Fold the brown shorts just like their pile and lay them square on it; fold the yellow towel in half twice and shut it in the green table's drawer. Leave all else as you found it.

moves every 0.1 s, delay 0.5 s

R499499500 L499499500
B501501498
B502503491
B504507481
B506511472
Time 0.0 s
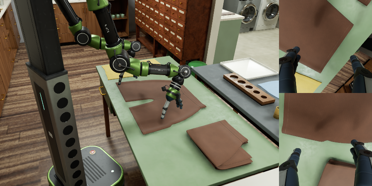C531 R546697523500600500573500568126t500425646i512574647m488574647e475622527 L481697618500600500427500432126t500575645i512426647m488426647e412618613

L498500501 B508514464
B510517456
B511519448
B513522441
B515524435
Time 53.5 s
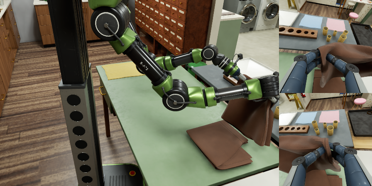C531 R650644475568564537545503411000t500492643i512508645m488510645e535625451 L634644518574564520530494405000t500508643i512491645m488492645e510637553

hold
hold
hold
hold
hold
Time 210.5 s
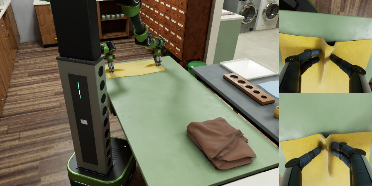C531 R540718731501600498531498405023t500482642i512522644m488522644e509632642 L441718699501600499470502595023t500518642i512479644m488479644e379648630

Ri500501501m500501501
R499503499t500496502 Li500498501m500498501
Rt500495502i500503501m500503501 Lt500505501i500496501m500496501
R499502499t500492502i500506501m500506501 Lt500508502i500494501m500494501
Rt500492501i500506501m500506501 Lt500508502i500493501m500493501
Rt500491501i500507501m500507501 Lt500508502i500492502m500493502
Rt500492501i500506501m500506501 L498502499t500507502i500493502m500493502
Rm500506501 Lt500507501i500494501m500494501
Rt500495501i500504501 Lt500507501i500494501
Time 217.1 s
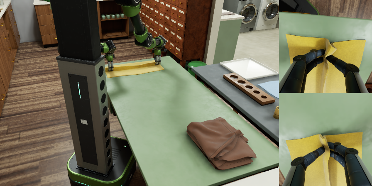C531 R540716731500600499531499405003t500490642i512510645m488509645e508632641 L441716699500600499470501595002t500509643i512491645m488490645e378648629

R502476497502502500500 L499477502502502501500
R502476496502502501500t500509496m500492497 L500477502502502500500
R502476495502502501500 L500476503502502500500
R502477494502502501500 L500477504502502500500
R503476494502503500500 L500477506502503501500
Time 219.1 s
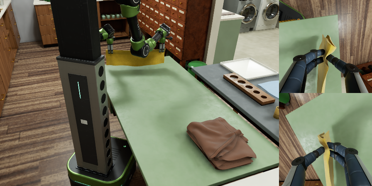C531 R547683719499598520504520402002t500490643i512510645m488510645e501643619 L443683715499598519496481598002t500509643i512491645m488490645e380648631

R500500496 L500500502502502500500
hold
hold
hold
hold
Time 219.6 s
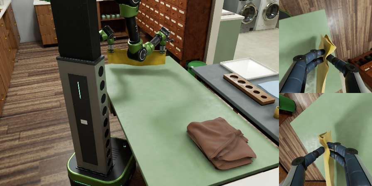C531 R549683714502596529494529404002t500490643i512510645m488510645e497645612 L444683721501596528506472596002t500509643i512491645m488490645e380648630

hold
hold
hold
hold
hold
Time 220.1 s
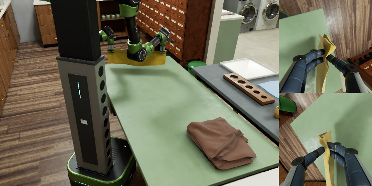C531 R549683714502596529493529405002t500490643i512510645m488510645e496646611 L444683722502596529507471595002t500509643i512491645m488490645e380648630

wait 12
R499502499502500500500 L499502499502500500500
R499505498504500499500 L498505498504500499500
R499510497506500499500 L498510496506500499500
R500513495508500499500 L498514494507500499500
R499516493509500499500 L499516493509500499500
R499516492509500499500 L499516492509500499500
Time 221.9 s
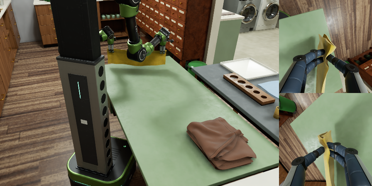C531 R549683714502596529493529405002t500490643i512510645m488510645e496646611 L444683722502596529507471595002t500509643i512491645m488490645e380648630

R499515490509500499500 L498516490509500499500
R499514489509501499500 L498514489509500499500
R499514487509501500500 L498514487509500499500
R499512487509500500500t500510496 L498512486509500499500
R499512486508500499500i500492497 L498512486508500500500
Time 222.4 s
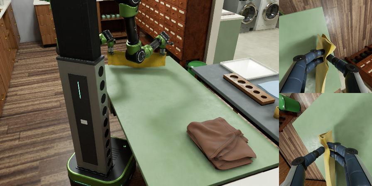C531 R549688713503593537493538408002t500490643i512509645m488510645e494647607 L444688721503593537506463592002t500509643i512491645m488490645e376648627

R499511486508500499500 L498512486508501500500
R498512485507500499500m500492497 L498513486507500499500
R499512486508500499500 L498513486507500499500
R498512486507500499500 L498512486507500499500
R499512486507500500500 L498512486507500500500
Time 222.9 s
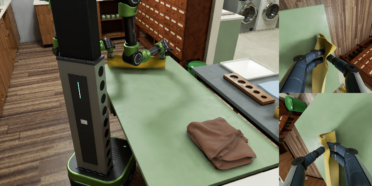C531 R549695708503586550494551414002t500490643i512509645m488509645e489648599 L444695716504586551506449586002t500509644i512491645m488490645e369647624

R498512486507500500500 L498512486507500500500
R499512486507500500500 L499512486507500499500
R499512486507500499500 L498512486507500499500
R499512486507500499500 L498512486507500499500
R498512486507500499500i500492497 L498512486507500500500
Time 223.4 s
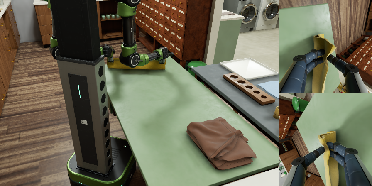C531 R548699703505581559494559419002t500490644i512509645m488509645e485648596 L443699711504581559506441581002t500509644i512491644m488490645e366646623

R498512486507501500500 L499512486506500500500
R499511486507501500500 L499512486506500500500
R499511486507500499500 L498512486506500499500
R499511486507500499500 L498512486507500499500
R499511485507500499500 L498512486507500499500
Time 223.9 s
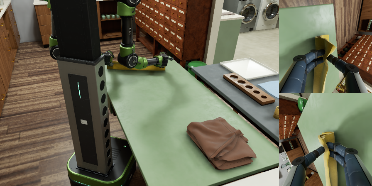C531 R548705698505574567495567426002t500490644i512509645m488509645e483648593 L443705705505574567505433574002t500509644i512491644m488491645e364646624

R499511485506500500500t500511495i500492497 L498511486506500500500
R499510485505500500500 L498510486505500500500
R499508488504500500500 L499508488504500500500
R499506490504500499500 L499507490504500500500
hold
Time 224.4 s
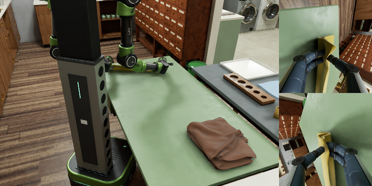C531 R547710691506566575495575434002t500490644i512509645m488509645e481648592 L443710699506566575504425566002t500510644i512491644m488491645e365647628

hold
R500500499
L499499499
hold
Li500507498m500508497
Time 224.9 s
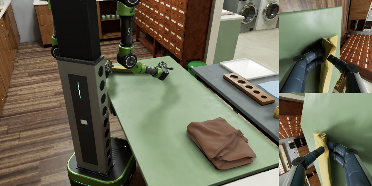C531 R547714686506561579495579439002t500490644i512509645m488509645e481648593 L442714694506561579504421561002t500510644i512491644m488491645e367647629

Rt500507497i500495499m500496499 L499499499t500494497i500504499m500505498
R499498498t500499500i500503501m500503501 L499499498t500502500i500497501m500498500
R499497497t500492502i500509502m500509502 L499498497t500509502i500491502m500491502
R499496496 L499497497m500492502
R499496496t500488501i500511501m500512501 L499496496t500513501i500489501m500488501
R499497495t500495500i500504500m500505500 L499496495t500505500i500495500m500495500
R499497494t500493500i500507500m500506500 L499497494t500506500i500493500m500494500
R499497492t500497500i500504500 L499498492t500503500
